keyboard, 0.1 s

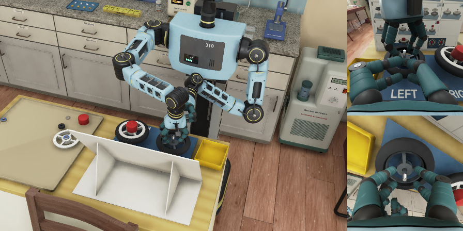R 40 1015 1075, -2 99 14, -99 0 -15, 35, tips 18 -25 131, 19 26 131, -19 25 131, -19 -26 131. L 60 995 1137, -30 31 -90, -95 -1 31, 0, tips 1 -1 132, 19 -13 106, -19 -12 106, -19 12 106. Base. Camera 1112, 3 64 76, 100 -4 0

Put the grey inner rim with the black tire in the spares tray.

R> f8
